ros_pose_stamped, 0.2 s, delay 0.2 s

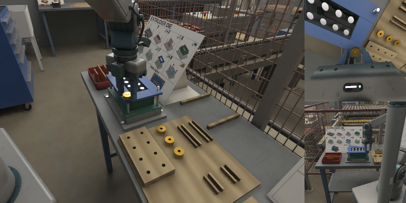R 463 -45 120, 0 0 -100, 14 -99 0, 39. Base. Camera 143 -404 427, 64 51 -57, 64 -76 3
pose: {position: {x: 0.4631, y: -0.0449, z: 0.1196}, orientation: {x: -0.998, y: -0.068, z: 0.002, w: 0.002}}
gripper: {position: 0.0395}
base: {forward: 0.0000, left: 0.0000, turn_left: 0.000}

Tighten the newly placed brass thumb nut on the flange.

pose: {position: {x: 0.4624, y: -0.0445, z: 0.1191}, orientation: {x: -0.916, y: 0.401, z: 0.001, w: 0.001}}
gripper: {position: 0.0185}
base: {forward: 0.0002, left: 0.0000, turn_left: 0.000}
